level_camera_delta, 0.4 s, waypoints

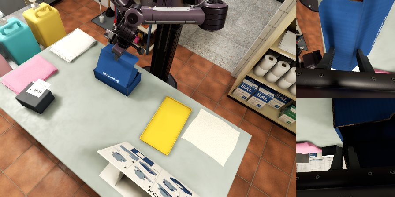R -161 768 760, -43 63 -65, 82 -3 -58, 12. L -83 701 693, -22 93 29, -53 14 -84, 49. Base. Camera 1749, 8 85 53, 100 -9 0

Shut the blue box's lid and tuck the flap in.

R503502504500500500502 L501501501500501500499 B500500500
